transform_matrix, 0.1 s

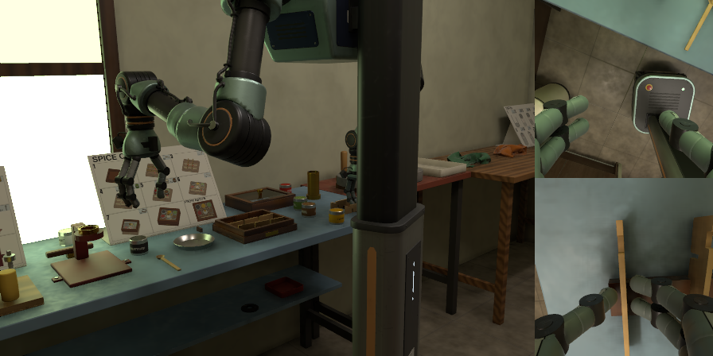R 210 -592 35, 0 0 -100, 94 -33 0, 11, tips 0 -15 145, 12 14 147, -12 14 147. L 332 299 244, 0 0 -100, 0 -100 0, 65, tips 0 42 146, 12 -41 147, -12 -41 147. Base. Camera -463 1010 486, 54 -82 -20, -84 -55 -3
right matrix: 0.333 0.943 0.000 0.210 0.943 -0.333 0.000 -0.592 -0.001 0.000 -1.000 0.035; gripper: 0.011; thumb: 0.000 -0.015 0.145; index: 0.012 0.014 0.147; middle: -0.012 0.014 0.147
left matrix: 1.000 0.001 -0.002 0.332 0.001 -1.000 0.002 0.299 -0.002 -0.002 -1.000 0.244; gripper: 0.065; thumb: 0.000 0.042 0.146; index: 0.012 -0.041 0.147; middle: -0.012 -0.041 0.147
base: 0.000 0.000 0.000

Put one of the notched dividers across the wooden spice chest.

right matrix: 0.333 0.943 0.000 0.210 0.943 -0.333 0.000 -0.592 0.000 0.000 -1.000 0.035; gripper: 0.005; thumb: 0.000 -0.010 0.145; index: 0.012 0.009 0.147; middle: -0.012 0.009 0.147
left matrix: 1.000 0.001 -0.001 0.332 0.001 -1.000 0.001 0.299 -0.001 -0.001 -1.000 0.244; gripper: 0.066
